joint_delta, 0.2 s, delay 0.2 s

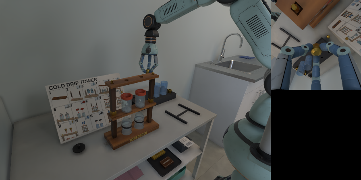R joints -17 29 82 6 67 -1, 511 185 317, -9 10 -99, 96 26 -6, 18, tips 0 -16 145, 16 9 145, -14 9 145. Torso joints 308. Base. Camera -106 705 568, 74 -52 -42, -57 -82 3

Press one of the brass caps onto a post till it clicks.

R451404564497529548502t500528482i465481472m533480471 B500500500
